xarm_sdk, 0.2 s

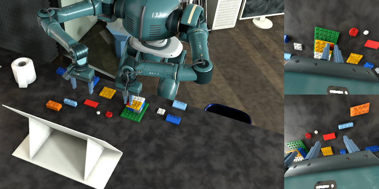R 462 -154 122, 0 0 -100, 1 -100 0, 75. L 412 52 75, 1 0 -100, 1 -100 0, 14. Base. Camera 1390 462 1169, -67 -24 -70, -37 93 4
right.set_servo_cartesian([461.9, -153.6, 121.8, 179.9, 0.0, 0.3])
right.set_gripper_position(578)
left.set_servo_cartesian([412.1, 52.1, 74.8, -179.9, -0.4, 0.3])
left.set_gripper_position(109)
base.move(0.0, 0.0, 0.0)

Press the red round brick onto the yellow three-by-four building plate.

right.set_servo_cartesian([462.1, -153.6, 121.6, 179.9, 0.0, 0.3])
left.set_servo_cartesian([412.1, 52.1, 72.0, -179.9, -0.3, 0.3])
left.set_gripper_position(0)
base.move(-0.1, -0.1, 0.0)
